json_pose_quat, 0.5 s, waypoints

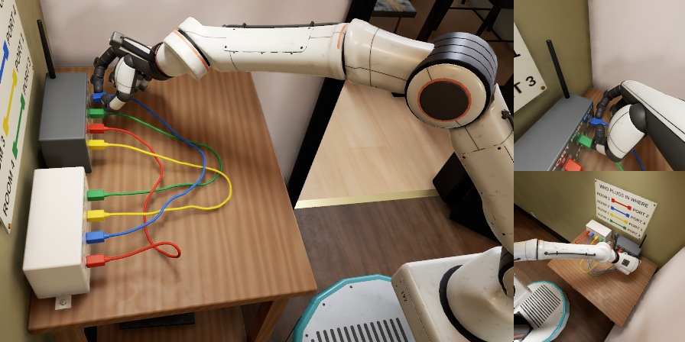R 743 -531 48, 54 9 -84, 11 -99 -3, 1, tips 21 50 153, 32 80 157, 9 64 89, -15 61 79, -31 60 72. Base. Camera 673 212 717, -25 -60 -76, -96 21 16
{"arm": {"position": [0.743, -0.531, 0.048], "rotation": [0.031, -0.957, -0.047, -0.284], "gripper": 0.001, "thumb": [0.021, 0.050, 0.153], "index": [0.032, 0.080, 0.157], "middle": [0.009, 0.064, 0.089], "ring": [-0.015, 0.061, 0.079], "little": [-0.031, 0.060, 0.072]}, "base": [0.000, 0.000, 0.000]}

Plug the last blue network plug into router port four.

{"arm": {"position": [0.746, -0.522, 0.047], "rotation": [0.030, -0.957, -0.056, -0.282], "gripper": 0.000, "thumb": [0.027, 0.065, 0.147], "index": [0.030, 0.064, 0.148], "ring": [-0.015, 0.062, 0.079]}, "base": [0.001, 0.000, 0.001]}
